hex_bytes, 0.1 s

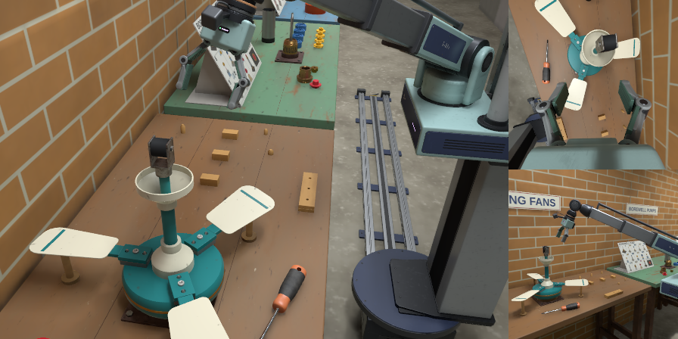R -73 319 722, -32 91 -28, -93 -23 30, 80. Base. Camera 1601, 1 54 84, 100 -2 0

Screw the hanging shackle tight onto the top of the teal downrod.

done
